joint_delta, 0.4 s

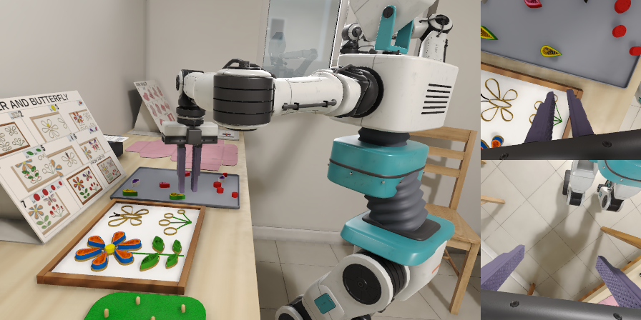R joints -16 138 44 123 -41 80 -125, 312 -203 273, 0 0 -100, 0 100 0, 128. L joints 106 99 -107 121 -93 90 5, 306 457 71, -1 0 -100, -29 -96 0, 22. Torso joints 320. Base. Camera -318 856 370, 71 -65 -28, -65 -75 9

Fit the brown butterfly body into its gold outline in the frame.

R500499500500500500500500 L481289474415532427650500
